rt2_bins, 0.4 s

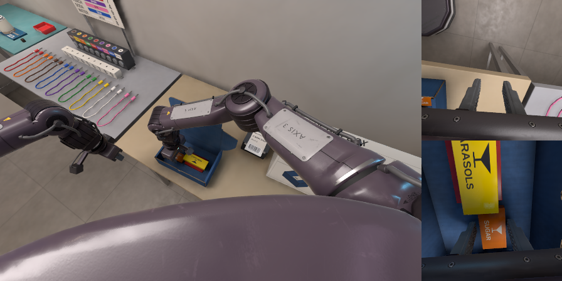R 449 106 19, 1 0 -100, -84 55 -1, 50. L 428 331 131, 15 4 -99, 49 86 11, 35. Base. Camera 122 -5 711, 49 -7 -87, -13 -99 0

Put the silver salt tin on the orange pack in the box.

0 125 129 167 137 119 128 139 128 128 128 128 128 128 174 128 128 128
